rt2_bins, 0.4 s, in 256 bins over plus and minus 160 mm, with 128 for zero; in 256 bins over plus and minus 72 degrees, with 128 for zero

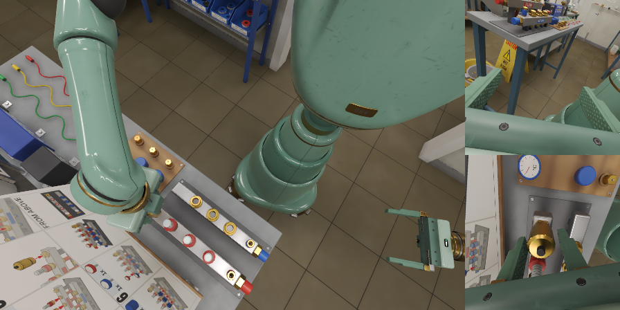R 438 -378 142, 1 1 -100, -100 1 -1, 43. L 327 215 54, 7 -97 -21, -99 -8 6, 110. Base. Camera 485 -210 673, -38 -5 -92, -26 96 6

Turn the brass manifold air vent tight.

0 128 127 126 127 128 219 156 128 128 128 128 128 128 0 128 128 128
